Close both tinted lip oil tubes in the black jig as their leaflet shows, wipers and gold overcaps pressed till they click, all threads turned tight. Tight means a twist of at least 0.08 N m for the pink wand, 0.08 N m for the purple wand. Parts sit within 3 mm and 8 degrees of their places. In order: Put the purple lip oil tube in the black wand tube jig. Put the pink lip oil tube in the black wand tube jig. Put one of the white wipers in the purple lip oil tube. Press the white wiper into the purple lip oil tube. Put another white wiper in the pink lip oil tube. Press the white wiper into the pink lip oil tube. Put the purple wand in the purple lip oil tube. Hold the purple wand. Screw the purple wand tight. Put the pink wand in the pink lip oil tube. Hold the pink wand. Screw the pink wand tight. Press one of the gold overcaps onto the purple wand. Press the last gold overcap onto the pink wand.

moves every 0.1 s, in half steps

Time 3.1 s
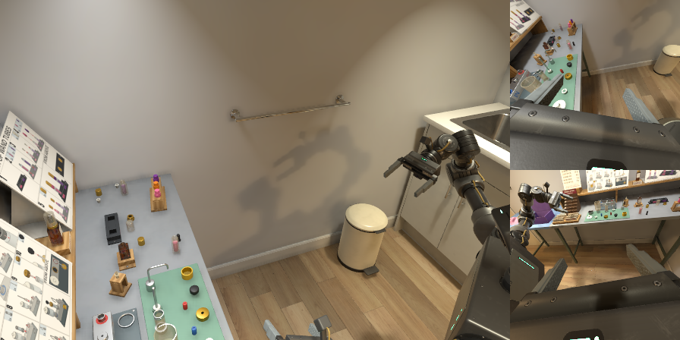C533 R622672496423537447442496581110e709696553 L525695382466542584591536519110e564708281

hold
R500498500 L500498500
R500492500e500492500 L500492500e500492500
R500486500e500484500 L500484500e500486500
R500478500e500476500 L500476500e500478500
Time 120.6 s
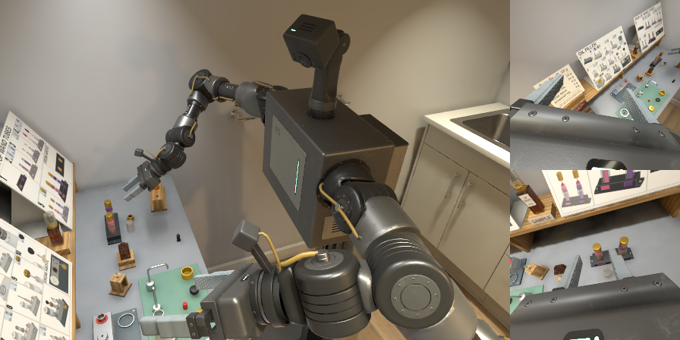C533 R391700510424558470463500593050e456628589 L474606330412542523539536585110e579619302

R518502507
hold
hold
hold
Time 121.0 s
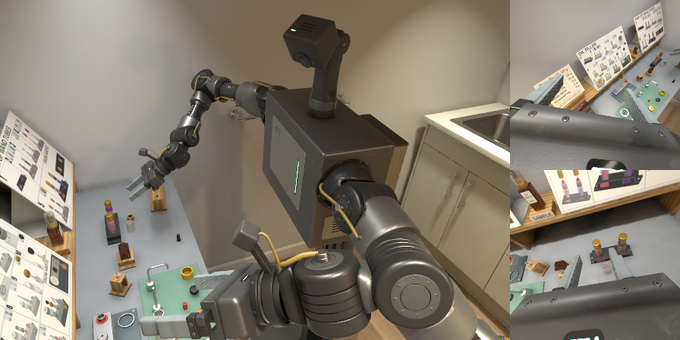C533 R393700511424558470463500593050e457629590 L474606330412542523539536585110e579619302

hold
hold
hold
hold
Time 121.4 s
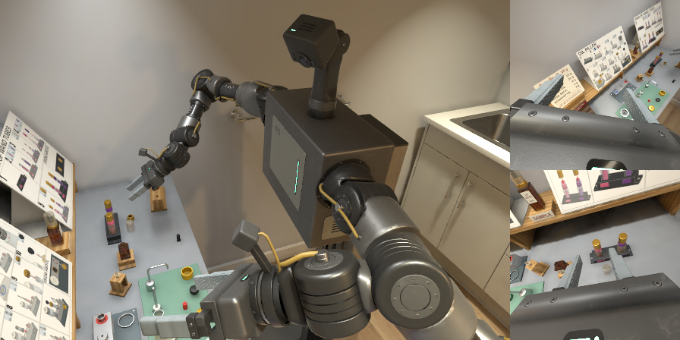C533 R393700511424558470463500593050e457629590 L474606330412542523539536585110e579619302

hold
hold
hold
hold
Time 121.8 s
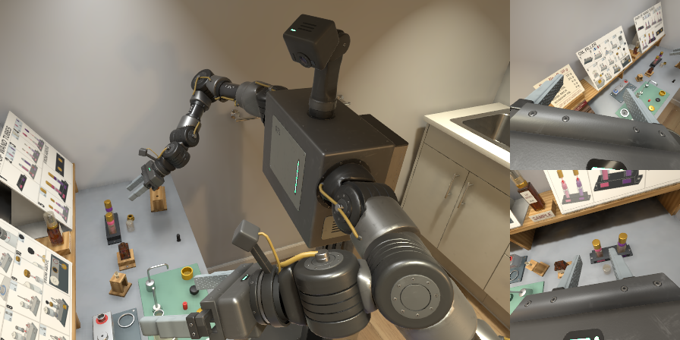C533 R393700511424558470463500593050e457629590 L474606330412542523539536585110e579619302

done
